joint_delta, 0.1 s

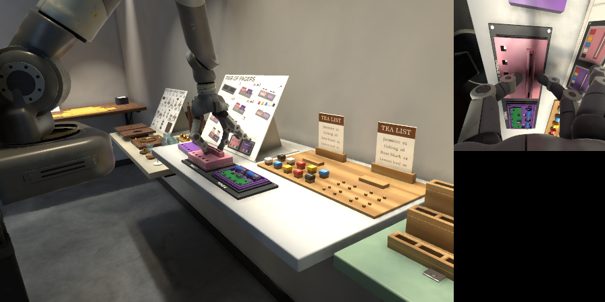R joints 23 38 44 114 -54 49 45, 545 109 52, 3 -1 -100, 98 -19 3, 28, tips 0 -26 175, 30 116 164, 0 25 178, -30 115 165. Torso joints 783. Base. Camera -45 -681 327, 61 74 -29, 76 -65 -7

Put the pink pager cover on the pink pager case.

R510483513499515517481503t500497501i500507495m500500500r500505495 B500500500
